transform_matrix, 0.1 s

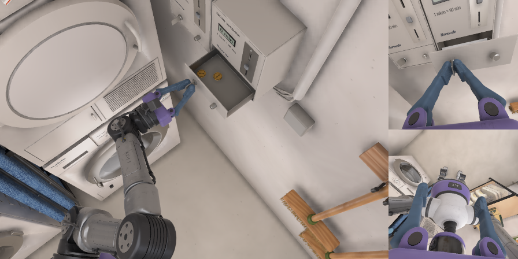R 305 53 133, 0 0 -100, 0 -100 0, 100. L 286 647 26, 71 71 0, 71 -71 4, 2. Camera 382 217 942, -7 32 -94, 99 12 -3
right matrix: 1.000 -0.001 -0.001 0.305 -0.001 -1.000 0.001 0.053 -0.001 -0.001 -1.000 0.133; gripper: 0.100
left matrix: -0.030 0.707 0.706 0.286 0.033 -0.706 0.708 0.647 0.999 0.045 -0.002 0.026; gripper: 0.002

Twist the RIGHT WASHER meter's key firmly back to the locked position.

right matrix: 1.000 -0.001 0.000 0.304 -0.001 -1.000 0.001 0.052 0.000 -0.001 -1.000 0.133
left matrix: -0.042 0.707 0.706 0.284 0.041 -0.705 0.708 0.646 0.998 0.058 0.000 0.028; gripper: 0.042
